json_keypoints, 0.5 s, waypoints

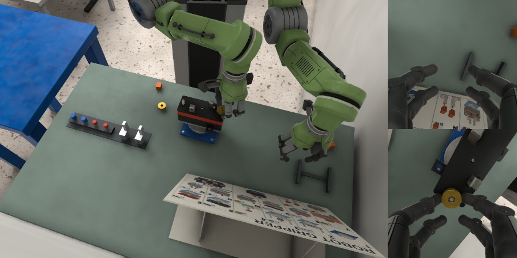R 326 72 932, 0 0 -100, -96 -29 0, 25, tips 19 -21 147, 18 20 147, -18 17 146, -18 -17 146. L 455 264 911, 0 0 -100, 0 100 0, 42, tips 18 29 146, 18 -29 147, -18 -29 146, -18 29 146. Base. Camera 770 -7 1603, -48 -2 -88, -4 100 -1
{"right": {"points": [325.9, 72.0, 1051.7, 347.5, 78.3, 931.7, 304.4, 65.2, 931.7], "thumb": [18.7, -21.0, 147.3], "index": [18.4, 20.0, 147.2], "middle": [-18.4, 16.6, 146.4], "ring": [-18.4, -16.7, 146.4]}, "left": {"points": [455.2, 263.7, 1030.5, 455.5, 294.5, 910.5, 455.4, 232.6, 910.6], "thumb": [18.5, 28.9, 146.3], "index": [18.4, -29.1, 146.6], "middle": [-18.4, -28.8, 146.2], "ring": [-18.4, 28.8, 146.2]}, "base": [0.0, 0.0, 0.000]}

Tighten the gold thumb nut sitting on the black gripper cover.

{"right": {"points": [345.2, 67.1, 1051.5, 354.1, 56.3, 931.6, 335.5, 77.2, 931.5], "thumb": [18.6, -4.1, 140.7], "index": [18.4, -2.4, 138.1], "middle": [-18.4, -2.8, 137.8], "ring": [-18.4, 2.7, 137.7]}, "left": {"points": [455.0, 263.7, 1030.4, 455.2, 294.7, 910.4, 455.1, 232.4, 910.5], "thumb": [18.5, 29.1, 146.4], "index": [18.4, -29.2, 146.1], "middle": [-18.4, -29.2, 146.3], "ring": [-18.4, 29.2, 146.3]}, "base": [0.6, -0.4, 0.001]}
